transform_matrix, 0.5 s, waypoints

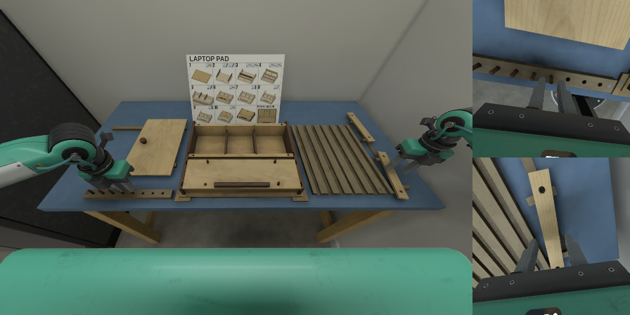R 448 -583 36, 0 0 -100, -20 -98 0, 46. L 367 354 44, 0 0 -100, 0 -100 0, 21. Base. Head 0 52. Camera 128 -1 505, 62 0 -79, 0 -100 0
right matrix: 0.980 -0.198 -0.002 0.448 -0.198 -0.980 0.005 -0.583 -0.003 -0.004 -1.000 0.036; gripper: 0.046
left matrix: 1.000 0.000 0.001 0.367 0.000 -1.000 0.000 0.354 0.001 0.000 -1.000 0.044; gripper: 0.021
base: 0.000 0.000 0.000
head: -0.001 0.901

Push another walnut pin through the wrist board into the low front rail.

right matrix: 0.982 -0.191 -0.003 0.448 -0.191 -0.982 -0.001 -0.583 -0.003 0.001 -1.000 0.036
left matrix: 1.000 -0.002 0.002 0.367 -0.002 -1.000 0.002 0.354 0.002 -0.002 -1.000 0.030
